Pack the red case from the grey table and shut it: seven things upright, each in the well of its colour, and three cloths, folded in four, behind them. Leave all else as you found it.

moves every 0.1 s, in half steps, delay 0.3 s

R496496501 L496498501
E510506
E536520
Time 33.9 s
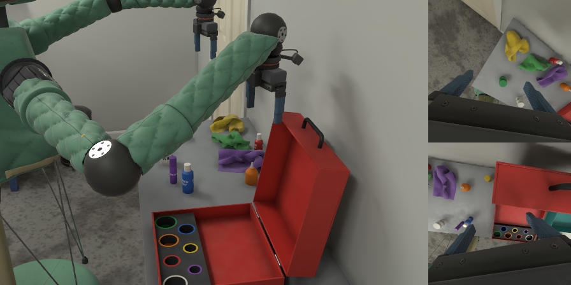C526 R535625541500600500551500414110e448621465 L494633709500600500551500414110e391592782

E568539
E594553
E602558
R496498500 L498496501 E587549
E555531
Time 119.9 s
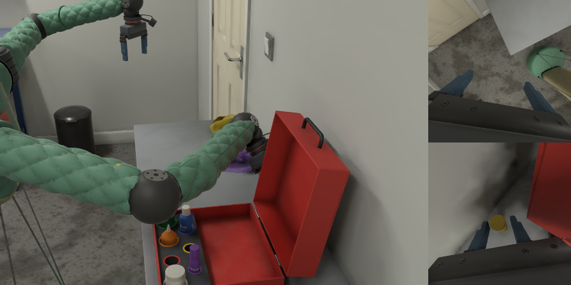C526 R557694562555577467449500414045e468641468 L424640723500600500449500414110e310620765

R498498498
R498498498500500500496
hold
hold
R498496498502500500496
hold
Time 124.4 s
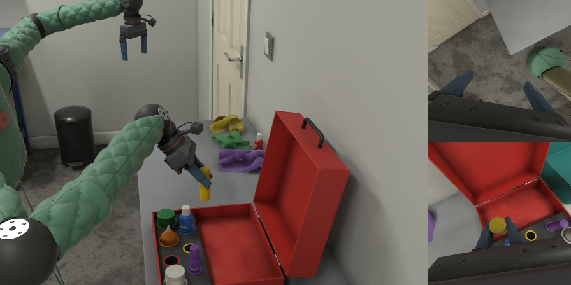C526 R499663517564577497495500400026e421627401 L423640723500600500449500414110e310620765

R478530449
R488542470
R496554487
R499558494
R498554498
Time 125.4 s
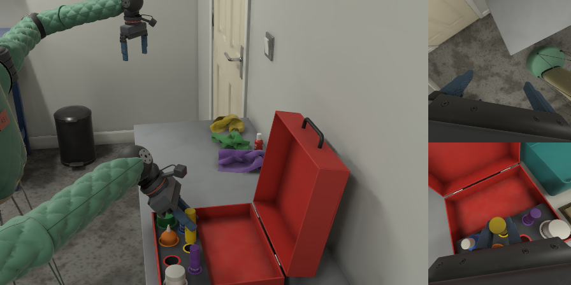C526 R491681497564577497496500400026e397630387 L424640723500600500449500414110e310620765

hold
hold
R500500500
R500504500
R498512500
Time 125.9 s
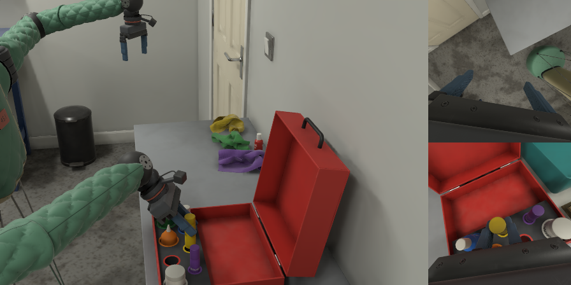C526 R491684497564577497496500400026e397630387 L424640723500600500449500414110e310619765

R498518498
R498520498
R498520500
R498520500
R498520500
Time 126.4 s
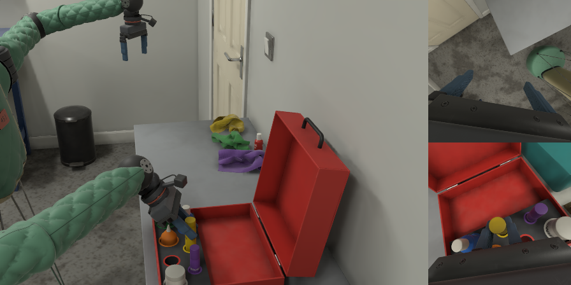C526 R491688497564577497496499400026e398631388 L424640723500600500449500414110e310619765

R498514498
R498508498
R498504498
hold
hold
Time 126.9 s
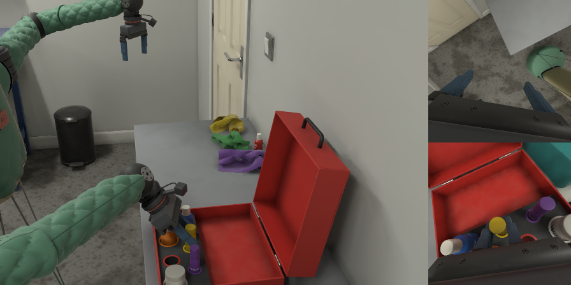C526 R491693497564577497496500400026e398632388 L424640723500600500449500414110e310619765

R498498498502500500514
hold
hold
hold
hold
hold
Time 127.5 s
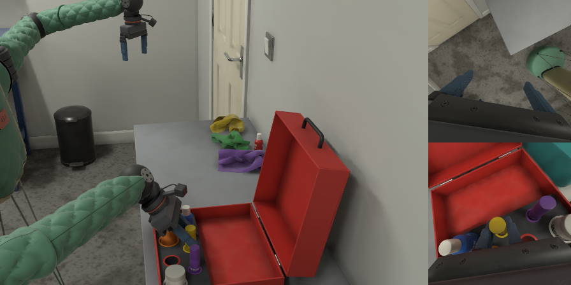C526 R491693497564577497496500400032e398632388 L424640723500600500449500414110e310619765

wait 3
R498492500
R494482499
R490466499
R486452498
R484440500
R484436502
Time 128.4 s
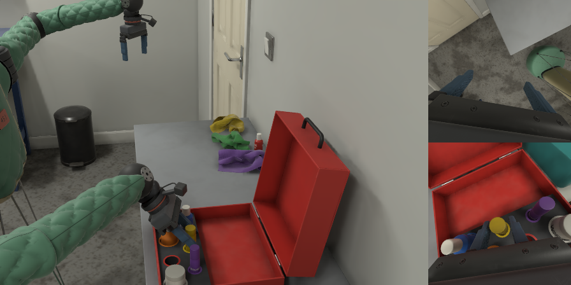C526 R491692497564577497496500400040e398632388 L424640723500600500449500414110e310619765

R485440508500498500500
R489450521500498502500
R496464548500498504500e557492525
R503478575499496506500
R507486592499496506500
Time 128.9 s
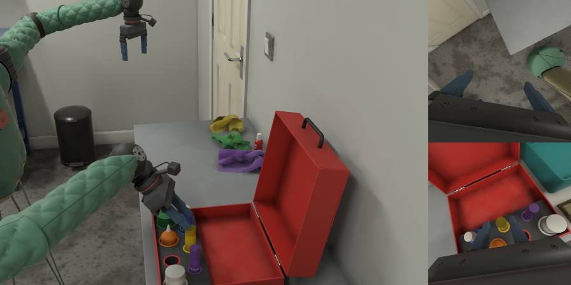C526 R487677498564577498496500400040e396629386 L423640723500600500449500414110e310619765

R508488600499494506500
R506490601501494506500
R506490601501494506500
R506492599499496508500
R510492602499494508500e596500588
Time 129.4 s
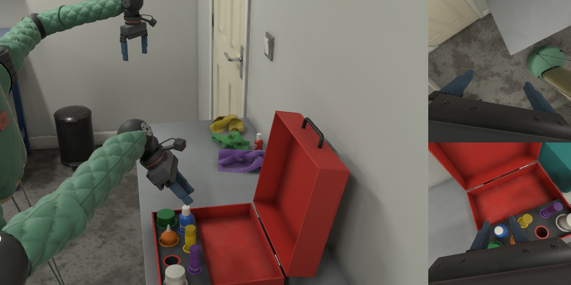C526 R488672517560580499500500400040e416629398 L424640723500600500449500414110e310620765

R514492598501494506500e586496591
R516494597501496506500
R520496597501496506500
R525498596499496506500
R531500594500496504500
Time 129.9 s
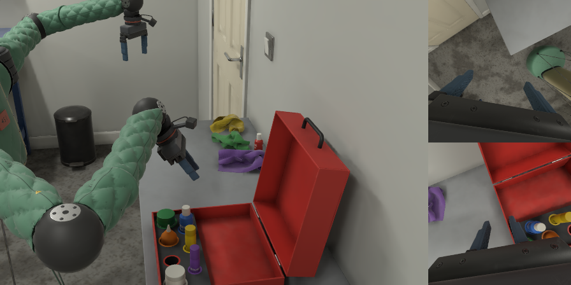C526 R491670545555583502504500400040e441629419 L424640723500600500449500414110e310620765

R533502593501496504500
R537504591502496504500
R541504592500496504503
R541504592500496504500
R541504592500496504500
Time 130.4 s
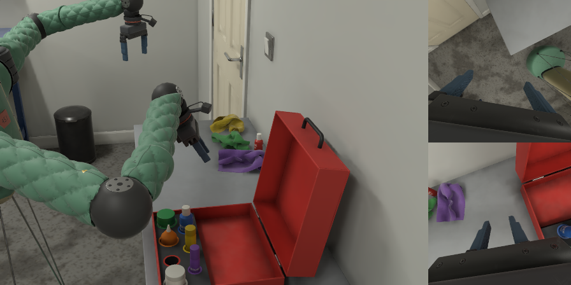C526 R499671570550586504508500400040e458630443 L424640723500600500449500414110e310620765

R541506590501496504500
R540504587502496504500
R540504587500498504500
R541504590500498504500
R541504592500496504500
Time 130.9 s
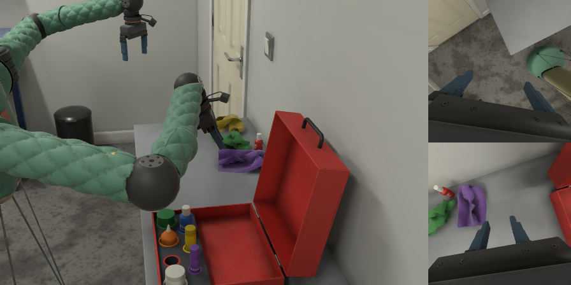C526 R510673595546589505511500401043e469631467 L424640723500600500449500414110e310620765

R541504590501496504500
R541504592502496504500
R541506590500496504503
R540504585500498504500
R538504583502498504500
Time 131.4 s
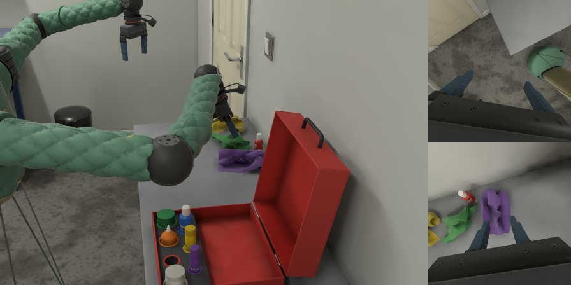C526 R522675620541591505514500401043e475631492 L424640723500600500449500414110e310620765

R534508567502498502500
R531516546
R527524523500498500500
R525530509
R518526504
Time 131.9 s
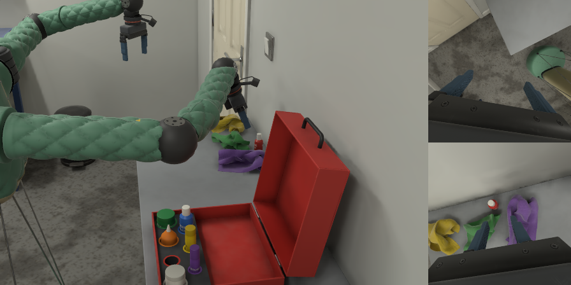C526 R533677642537593506516500401046e476631517 L424640723500600500449500414110e310620765

R510514501
R504504498
hold
hold
hold
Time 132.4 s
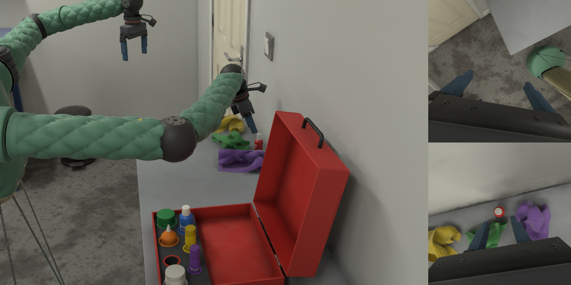C526 R539684647537593506517500401046e475634523 L424640723500600500449500414110e310620765

hold
hold
R499496496
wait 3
R500502498
R504510498
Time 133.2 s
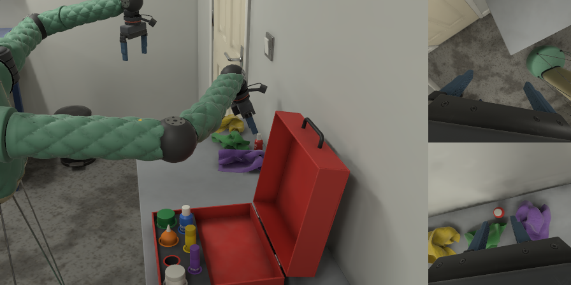C526 R539684646537593506517500401046e475634523 L424640723500600500449500414110e310620765

R508520501
R512530501
R512534501
R512534499
R512532499
R512532501
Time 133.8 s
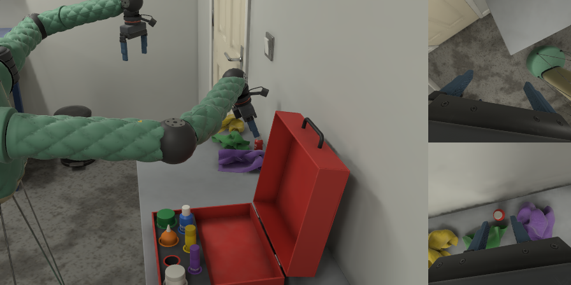C526 R541689647537593506517500401046e475636525 L423640723500600500449500414110e310620765

R508524501
R504516498
hold
hold
hold
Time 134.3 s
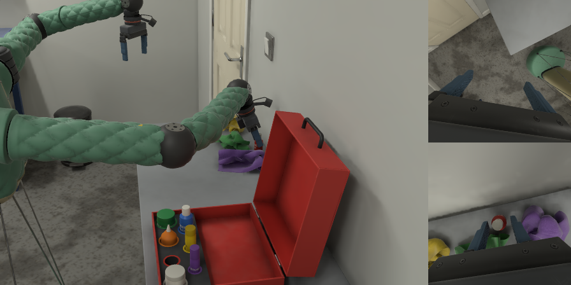C526 R545698647537593506517500401046e474640527 L424640723500600500449500414110e310620765

hold
R500496498500500500496
hold
hold
R496496498502500500496
hold
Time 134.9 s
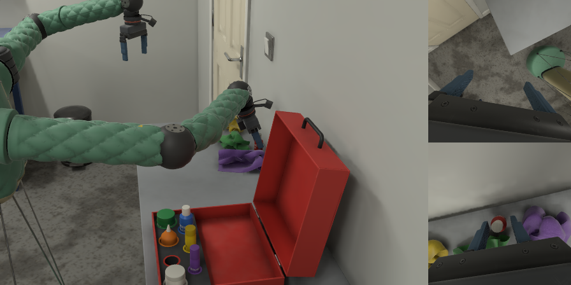C526 R545699647537593506517500401046e474641527 L423640723500600500449500414110e310620765

R498498498500500500496
hold
R498496498500500500496
hold
R498496498500500500496
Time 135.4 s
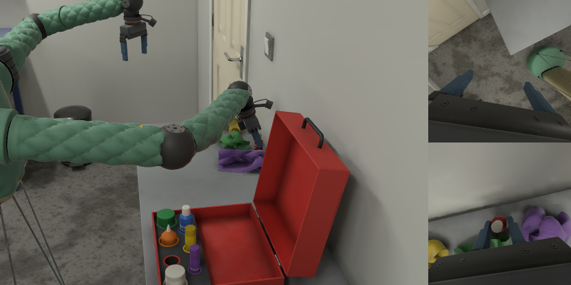C526 R545699647537593506517500401034e474641527 L424640723500600500449500414110e310620765

hold
R498496498500500500496
hold
hold
R498488498
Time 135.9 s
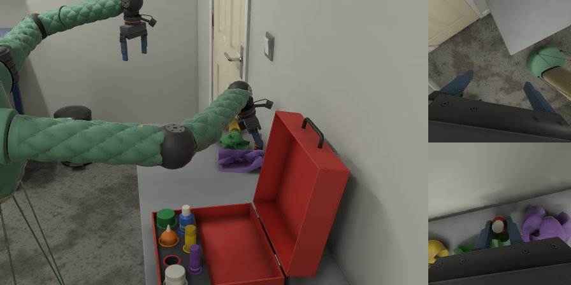C526 R545699647537593506517500401029e474641527 L424640723500600500449500414110e310620765

R496480498
R496464498e498498516
R496452498
R496444498
R494442497
R493444491
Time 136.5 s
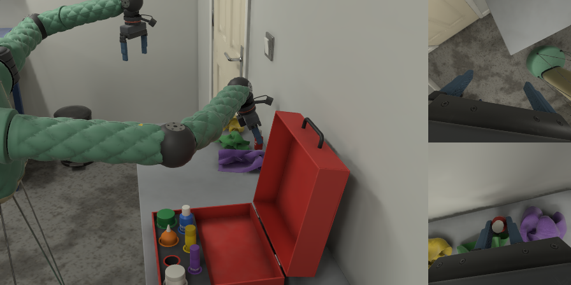C526 R545695647537593506517500401029e474640527 L424640723500600500449500414110e310620765

R488452482
R478462465
R468470450
R458478428
R450484417
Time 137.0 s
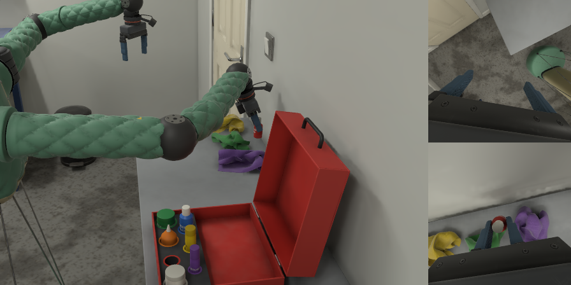C526 R543682645537593506517500401029e475633524 L424640723500600500449500414110e310620765

R446486411
R446484411e494510415
R446484411
R446488413
R445486409
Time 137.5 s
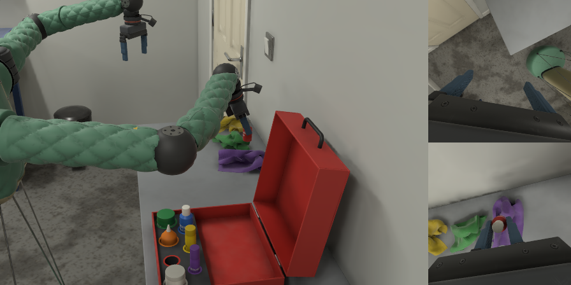C526 R531677626537593507517500401029e476631503 L423640723500600500449500414110e310620765

R445484409
R447484409
R446486411
R446486411
R446484411
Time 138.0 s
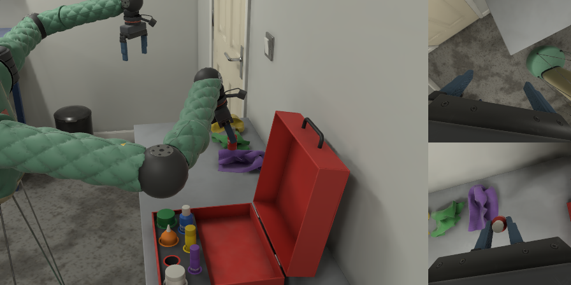C526 R517674603537593507517500402029e472631478 L423640723500600500449500414110e310620765

R445484409
R447486409
R449488409
R450488411
R453488410
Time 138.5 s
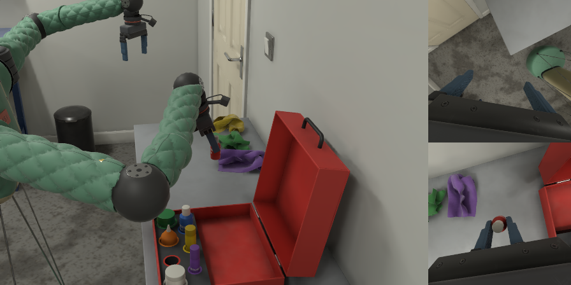C526 R503670580537593507517500401029e464630454 L424640723500600500449500414110e309620765

R455488406
R461490405
R464492403
R467494403
R470494402
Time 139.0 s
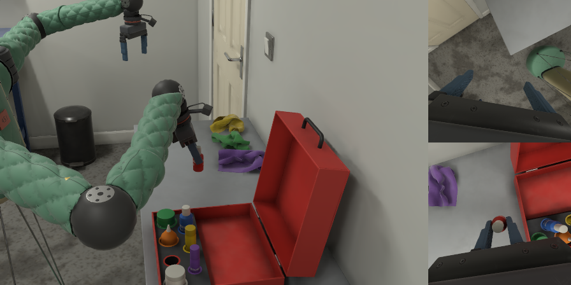C526 R491668556537593507517500401029e451629431 L423640723500600500449500414110e309620765

R474496400
R476498398
R476498396
R478498399
R478498399
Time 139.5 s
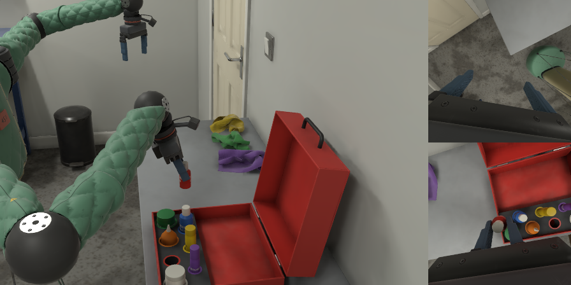C526 R483667531537593506517500401029e430628409 L423640723500600500449500414110e309620765

R480498399
R480500401
R483506411
R489516426
R497528441
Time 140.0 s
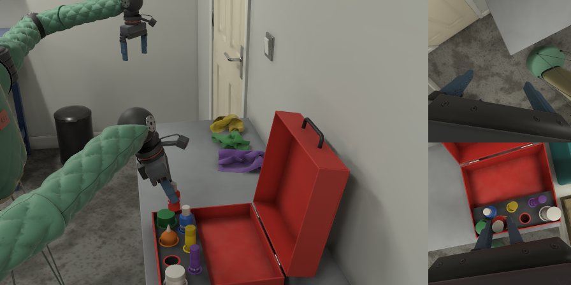C526 R478667504537593506517500401029e403626390 L423640723500600500449500414110e310620765

R503542456
R508548465
R507550475
R504546482
R501544490
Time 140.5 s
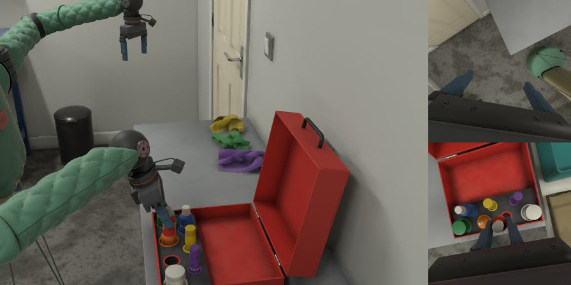C526 R477674488536593506517500401029e384625382 L424640723500600500449500414110e310620765

R500538496
R498530498
R498518500
hold
hold
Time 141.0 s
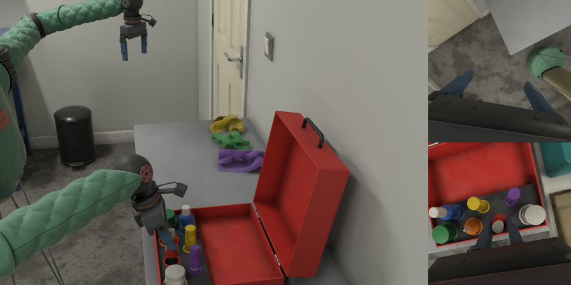C526 R478687485536593506517500401029e382627381 L424640723500600500449500414110e310620765

R498498500
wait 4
R498498500
hold
hold
hold
R498502500
R498506500
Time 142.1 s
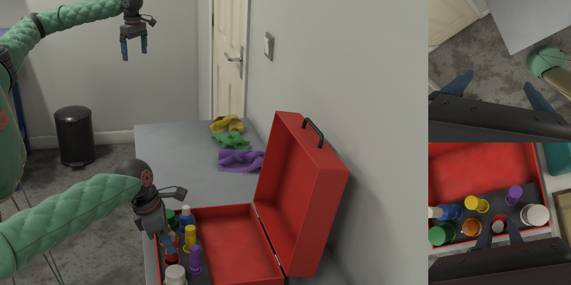C526 R478689485536593506517500401029e382627381 L424640723500600500449500414110e310620765

R498512500
R498516500
R498520500
R498520500
R498520498
R498518498
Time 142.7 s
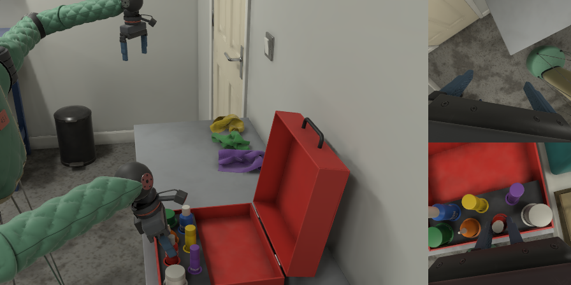C526 R478692485536593506517500401029e382628381 L424640723500600500449500414110e310620765

R498514500
R498508500
hold
hold
hold
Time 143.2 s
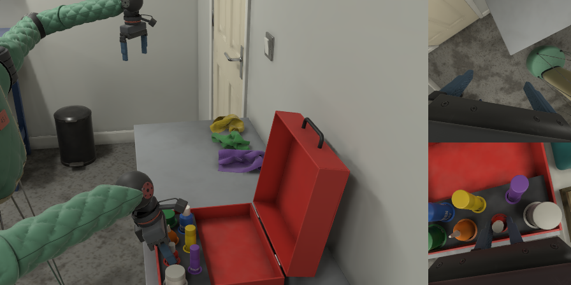C526 R478697485536593506517500401029e383629381 L424640723500600500449500414110e310620765

R498498500500500498514
hold
hold
hold
hold
hold
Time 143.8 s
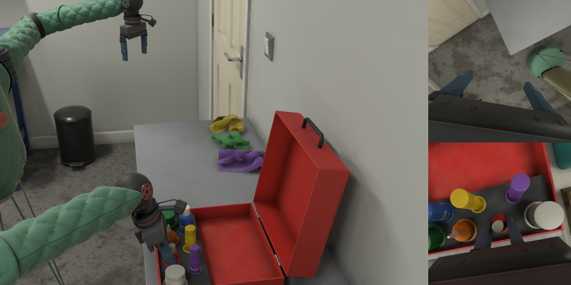C526 R478698485537593506517500401041e383629381 L424640723500600500449500414110e310620765

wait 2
R498490498 L498498498
R496482498 L500498496
R492466497 L503500492
R490454499 L505502489
R490442499 L506504487
R490436499 L508504487
R488434501 L510506485
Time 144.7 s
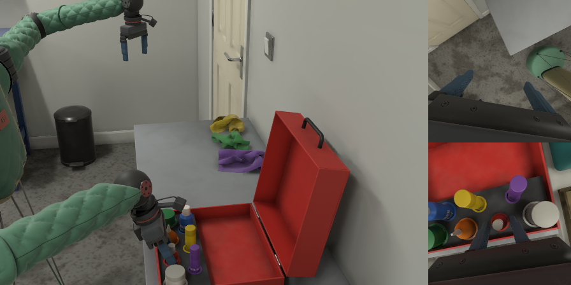C526 R477694485537593506517500401043e382628381 L424640722500600500450500414110e311619765

R489438507500500502500 L512508481
R495454528500498504500e537496513 L522512470500496500500e522498501
R500464550499496506500 L535516458500494500500e556496503
R505472575499494508500 L549522444500494500500
R507482590497494510500 L558530435500492500500
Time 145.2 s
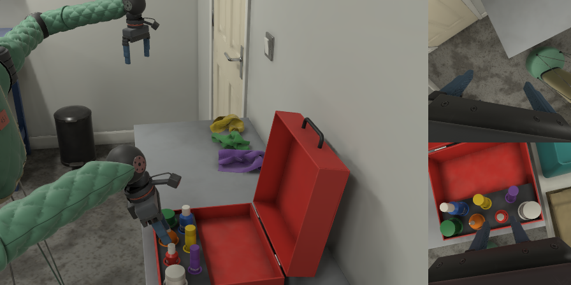C526 R475679485537593506517500401043e380625380 L427642718500600500450500414110e314619765

R508484598497492512500 L561530429500490500500
R506482599497492512500 L559530429500490500500
R504482599499492510500e616502573 L559528429500492498500
R504484601499492510500e610500572 L559528429500492498500
R508486596497494510500e607500580 L559528433500492500500
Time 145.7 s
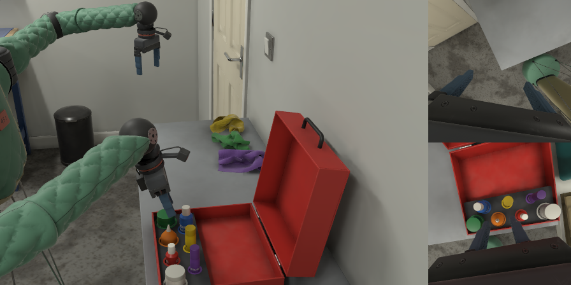C526 R476673505529595506522499402043e403627390 L440649704499600500456500410110e332618765

R513490594497494510503e604504585 L558526435500492500494e597500478
R519490595499494510500e598504589 L560524439500490500500e594496475
R523492595499494512504e592504592 L557522443500490500491
R527496594497492512500e587504595 L557520445500492500500
R529500592497492510503 L557520448500492502491
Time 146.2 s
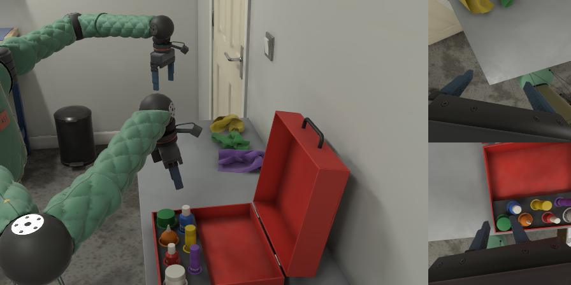C526 R479669531519598505528499404043e430627409 L457658686499600500463500407107e356618760

R531502588497494510500 L556518454500492502500
R535504589497496510503 L556516456502492502492
R538504587497496510500 L553516458502492502500
R538506587497494510500 L556516456502492502492
R538506585497494510500 L556514456502492502500
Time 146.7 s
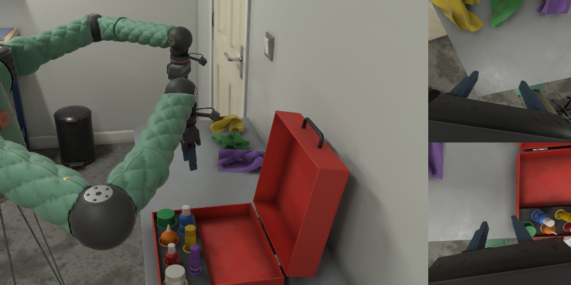C526 R487669556509600503534500406050e452627433 L472664672497600500470499404089e377617753

R538504585497494510505e546502602 L554514456502494502493
R534504583497494510500 L549514460500494502500
R531502574497496508500 L545514463500494502495
R527500562497496506500e519506557 L538510468500494502500e555500460
R521500545498498504500e518504565 L529506475502496502500
